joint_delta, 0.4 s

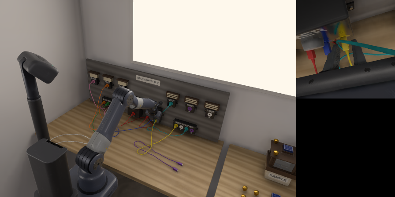R joints 7 52 65 6 35 -11, 717 -71 71, 48 0 -88, 0 -100 0, 27. Torso joints 425. Base. Camera -566 -613 1037, 79 38 -49, 45 -89 4

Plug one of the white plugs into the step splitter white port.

R475363625430508630503 B500500500
